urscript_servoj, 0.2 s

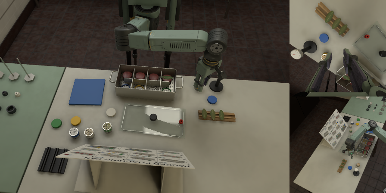R joints 16 114 -77 92 -64 102 41, 629 285 144, -1 -1 -100, 66 -75 0, 33. Torso joints 608. Base. Camera 1271 95 933, -57 -6 -82, -10 99 0
servoj([0.2746, 1.9977, -1.3367, 1.6004, -1.1205, 1.7788, 0.7079])
rq_move(185)
set_torso([0.608])
set_base([0.000, 0.000, 0.0000])

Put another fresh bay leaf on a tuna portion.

servoj([0.1789, 1.9950, -1.4147, 1.4936, -1.1526, 1.7478, 0.8356])
set_torso([0.610])
set_base([0.000, 0.000, -0.0001])
